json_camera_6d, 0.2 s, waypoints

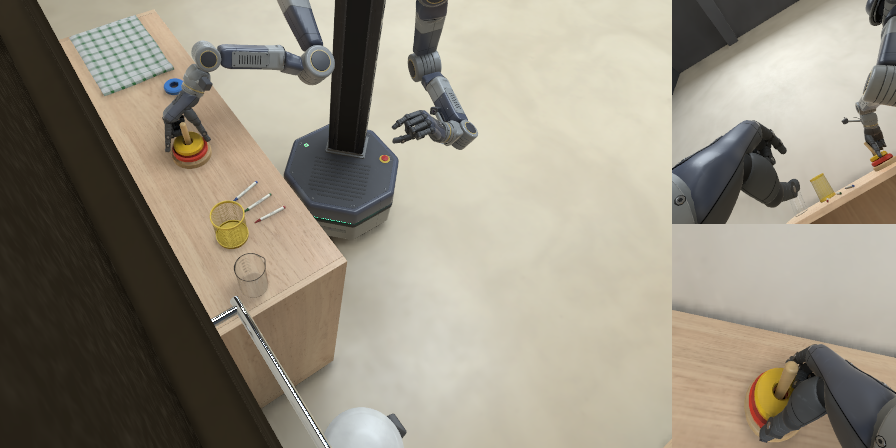R -410 -224 1308, 12 80 58, -92 30 -23, 66, tips 15 -8 124, 15 101 125, 6 43 74, -10 41 65, -22 39 59. L 167 -249 1305, -92 39 -8, 12 47 87, 26, tips 15 -18 124, 15 -75 125, 7 -43 74, -10 -40 66, -22 -39 59. Camera 1914, 5 -53 -85
{"right": {"position": [-0.410, -0.224, 1.308], "rotation": [0.365, 0.510, -0.779, -0.923, 0.304, -0.234], "gripper": 0.066, "thumb": [0.015, -0.008, 0.124], "index": [0.015, 0.101, 0.125], "middle": [0.006, 0.043, 0.074], "ring": [-0.010, 0.041, 0.065], "little": [-0.022, 0.039, 0.059]}, "left": {"position": [0.167, -0.249, 1.305], "rotation": [-0.378, -0.790, 0.483, 0.122, 0.475, 0.872], "gripper": 0.026, "thumb": [0.015, -0.018, 0.124], "index": [0.015, -0.075, 0.125], "middle": [0.007, -0.043, 0.074], "ring": [-0.010, -0.040, 0.066], "little": [-0.022, -0.039, 0.059]}}

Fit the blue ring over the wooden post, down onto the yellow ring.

{"right": {"position": [-0.410, -0.227, 1.305], "rotation": [0.365, 0.510, -0.779, -0.923, 0.304, -0.234], "gripper": 0.066, "thumb": [0.015, -0.008, 0.125], "index": [0.015, 0.102, 0.125], "middle": [0.006, 0.044, 0.074], "ring": [-0.010, 0.041, 0.065], "little": [-0.021, 0.039, 0.059]}, "left": {"position": [0.167, -0.249, 1.304], "rotation": [-0.378, -0.790, 0.483, 0.121, 0.475, 0.872], "gripper": 0.026, "thumb": [0.015, -0.018, 0.124], "index": [0.016, -0.075, 0.125], "middle": [0.007, -0.043, 0.074], "ring": [-0.010, -0.040, 0.066], "little": [-0.021, -0.039, 0.059]}}
